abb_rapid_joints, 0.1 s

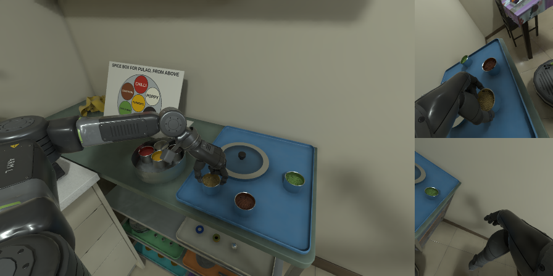R joints 106 58 -71 127 -101 96 -114, 405 -206 233, 0 0 -100, 100 0 0, 96, tips 15 -12 123, 21 106 124, 4 106 125, -13 107 122, -28 104 102. L joints 88 76 -90 115 106 -54 -33, 400 260 51, 0 0 -100, -42 91 0, 34, tips 15 -11 124, 15 -77 125, 6 -43 72, -10 -41 64, -21 -39 57. Torso joints 293. Base. Camera 85 50 498, 65 46 -60, 56 -83 -2
T_ROB_R: MoveAbsJ [105.6,57.6,-71.1,126.7,-100.9,96.3,-113.7], vmax, fine, tool0;
T_ROB_R: g_MoveTo 96.0;
T_ROB_R: Set_thumb [15.0,-12.1,123.1];
T_ROB_R: Set_index [21.1,105.7,124.2];
T_ROB_R: Set_middle [4.0,106.3,125.3];
T_ROB_R: Set_ring [-12.5,106.7,121.6];
T_ROB_R: Set_little [-28.1,104.4,102.2];
T_ROB_L: MoveAbsJ [87.9,75.8,-89.7,114.9,106.1,-54.1,-32.6], vmax, fine, tool0;
T_ROB_L: g_MoveTo 33.7;
T_ROB_L: Set_thumb [15.0,-11.3,124.4];
T_ROB_L: Set_index [14.9,-76.8,125.3];
T_ROB_L: Set_middle [6.2,-43.3,71.7];
T_ROB_L: Set_ring [-10.0,-40.6,63.6];
T_ROB_L: Set_little [-20.9,-39.3,57.4];
Set_torso [292.6];
Set_base [0.0,0.0,0.0];

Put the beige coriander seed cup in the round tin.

T_ROB_R: Set_thumb [14.9,-12.0,123.1];
T_ROB_L: MoveAbsJ [90.5,76.8,-87.7,116.5,105.3,-56.6,-26.5], vmax, fine, tool0;
T_ROB_L: g_MoveTo 19.1;
T_ROB_L: Set_thumb [15.0,-24.3,123.4];
T_ROB_L: Set_index [16.0,-64.0,123.4];
T_ROB_L: Set_middle [6.2,-43.3,68.7];
T_ROB_L: Set_ring [-10.0,-40.6,60.7];
T_ROB_L: Set_little [-20.2,-39.3,55.6];
